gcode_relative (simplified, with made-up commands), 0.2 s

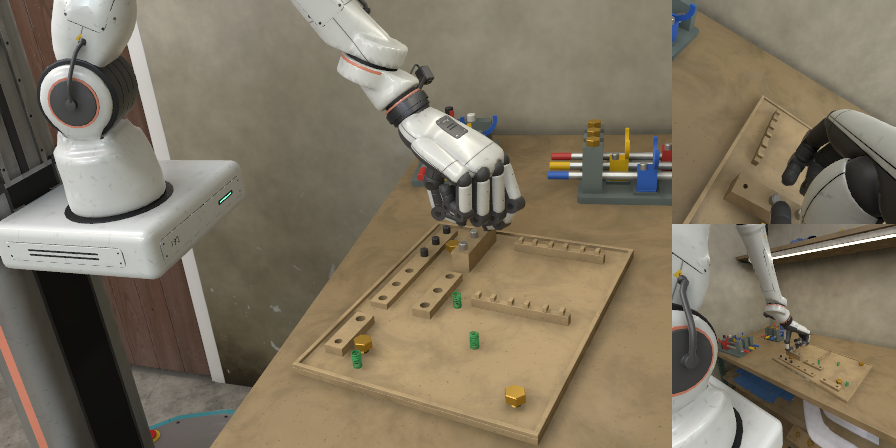R 601 103 55, 0 1 -100, 96 -29 0, 9, tips 24 45 154, 25 89 157, 8 62 105, -14 57 94, -30 55 85. Base. Camera 798 -847 541, -36 83 -42, 93 34 -13

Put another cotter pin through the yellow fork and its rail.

G91 G1 X-1.2 Y0.4 Z-4.2 A0.0 B0.0 C0.0 S9.3
